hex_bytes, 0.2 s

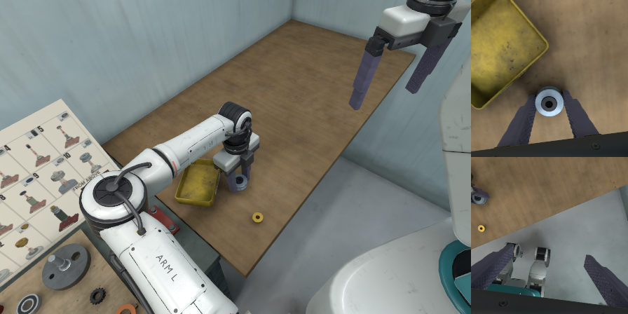R 290 342 428, 0 100 0, 95 0 32, 128. L -24 643 419, 0 100 0, 67 0 74, 47. Base. Camera 658, -4 78 63, 100 6 0

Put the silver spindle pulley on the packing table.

80080080080080080000080280080B8008008007B7800800800
